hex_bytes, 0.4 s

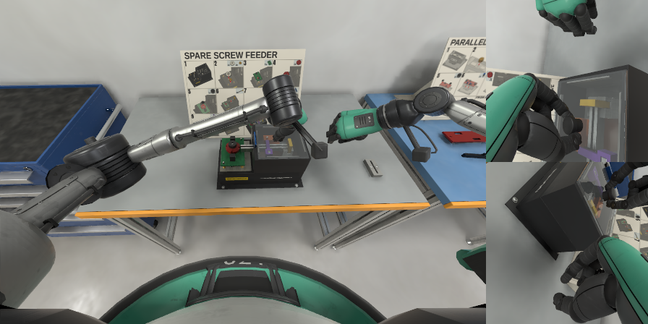R 291 399 377, 7 90 43, -100 7 3, 6, tips 15 32 124, 15 62 126, 7 44 74, -9 40 66, -22 39 60. L 108 358 360, -23 93 28, -77 1 -64, 8, tips 15 -30 124, 15 -61 125, 7 -45 63, -10 -43 56, -22 -42 51. Base. Head 0 52. Camera 1413, 0 80 59, 100 0 0

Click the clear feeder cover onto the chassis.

800800800800800800EF48008008008008008008008008008008008008008008007F57FB7EE800800800E0F80A87E81C7F177A820800800800800800800800800800800800800800800
